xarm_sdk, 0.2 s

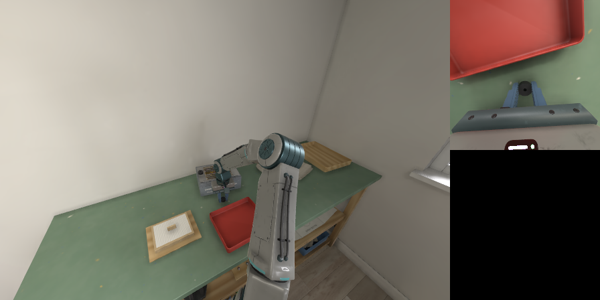R 541 -168 880, 0 0 -100, 19 98 0, 26. Base. Camera 4 107 1532, 76 -41 -50, -47 -88 0
arm.set_servo_cartesian([541.2, -168.1, 880.1, 180.0, -0.2, 168.9])
arm.set_gripper_position(200)
base.move(0.0, 0.0, 0.0)

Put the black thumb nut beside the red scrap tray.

arm.set_servo_cartesian([540.8, -168.0, 874.2, 180.0, -0.1, 168.5])
arm.set_gripper_position(131)
base.move(-0.1, 0.0, 0.0)
